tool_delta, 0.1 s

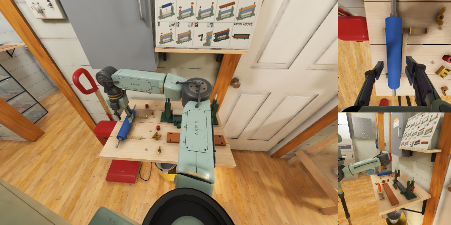R -249 460 442, 1 100 0, 100 0 -7, 56. Base. Head 21 43. Camera 540, 0 69 73, 100 0 0

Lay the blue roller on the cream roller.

R506499504500500500500 B500500500 E499499
